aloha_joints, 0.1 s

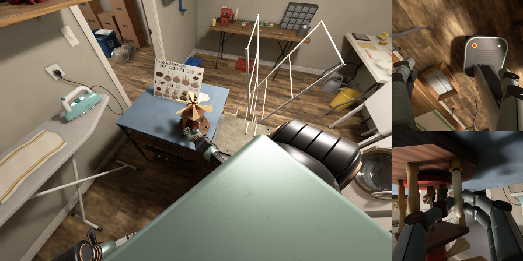R joints -14 5 95 -23 -24 -56, 532 -310 891, 86 -18 -48, 23 97 4, 9, tips 0 -13 146, 12 14 147, -12 13 147. L joints -35 5 138 2 -102 92, 225 256 924, 0 4 -100, -3 -100 -4, 126, tips 0 75 145, 12 -74 147, -12 -74 147. Torso joints 847. Base. Camera 108 -44 1598, 45 -35 -82, -61 -79 0
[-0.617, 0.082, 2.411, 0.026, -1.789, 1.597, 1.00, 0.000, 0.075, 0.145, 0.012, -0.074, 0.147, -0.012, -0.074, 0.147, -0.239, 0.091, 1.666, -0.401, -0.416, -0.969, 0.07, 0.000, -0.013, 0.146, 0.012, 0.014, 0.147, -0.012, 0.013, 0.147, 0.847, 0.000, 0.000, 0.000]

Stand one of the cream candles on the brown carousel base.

[-0.617, 0.082, 2.410, 0.027, -1.789, 1.597, 1.00, 0.000, 0.075, 0.145, 0.012, -0.074, 0.147, -0.012, -0.074, 0.147, -0.237, 0.090, 1.661, -0.404, -0.412, -0.967, 0.00, 0.000, -0.009, 0.144, 0.012, 0.011, 0.146, -0.012, 0.010, 0.146, 0.847, 0.000, 0.000, 0.000]
